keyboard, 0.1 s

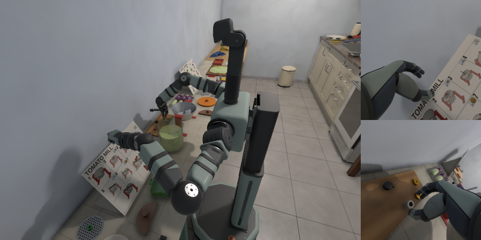R -174 799 1197, -1 100 1, 9 0 100, 38, tips 12 14 104, 20 65 105, 5 64 105, -8 34 55. L -323 536 606, -42 86 29, 71 51 -49, 44, tips 13 -11 104, 20 -68 105, 5 -68 105, -8 -34 55. Base. Camera 1629, -3 57 82, 100 5 0

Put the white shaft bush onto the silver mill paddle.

R> d1 f3 w1
